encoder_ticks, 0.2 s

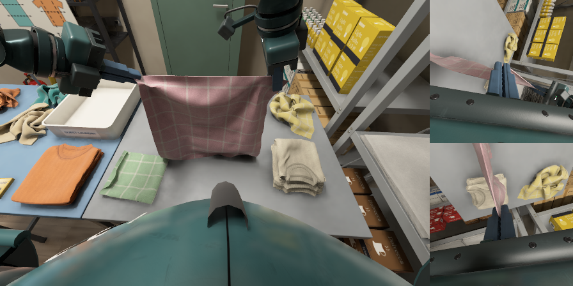R joints 115 24 -97 98 99 -103 -20, 455 -115 1132, 15 -28 -95, 99 3 14, 2. L joints 104 81 -92 129 96 -42 -105, 449 200 1144, 57 -59 -57, 15 -61 78, 2. Torso joints 428. Base. Head 3 51. Camera 105 4 1350, 63 3 -78, 5 -100 0
3353,2321,940,3160,3178,879,1821,2,3235,2967,996,3511,3141,1565,857,2,428,0,0,2048,2082,2630

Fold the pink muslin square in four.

3381,2328,904,3191,3226,907,1839,0,3247,2967,1003,3518,3182,1502,846,0,427,0,0,2048,2082,2630
